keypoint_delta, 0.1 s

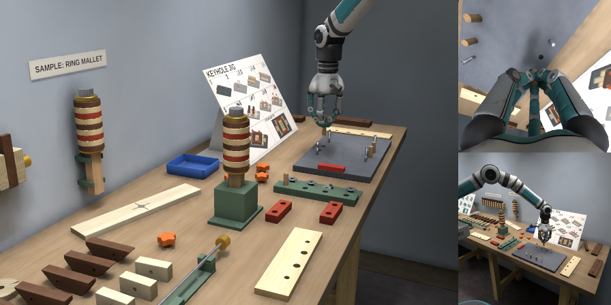R 284 367 1365, 0 100 -1, -67 1 75, 6, tips 0 -11 146, 10 -4 146, 6 9 146, -7 9 146, -10 -3 146. Base. Camera 1309, 0 32 95, 100 1 0

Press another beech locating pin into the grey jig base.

R507519522496500504503499499t500516490i478507484m486481484r513482485l523507484
